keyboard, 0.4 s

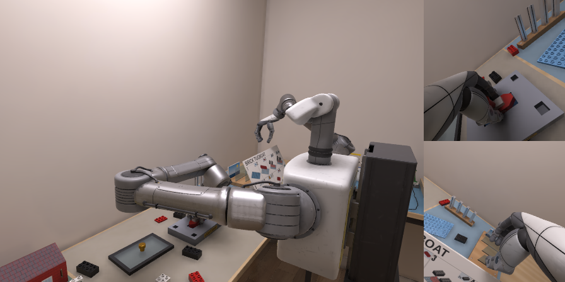R 288 281 1363, 0 100 0, -83 0 55, 32, tips 15 27 134, 25 74 135, 6 75 135, -11 75 131. L -45 541 979, 2 100 -1, 80 -2 -60, 27, tips 15 -33 136, 26 -76 137, 7 -76 137, -11 -41 63. Base. Camera 1387, 0 21 98, 100 -2 0

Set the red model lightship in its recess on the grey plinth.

L> x14 thumb -4 21 4
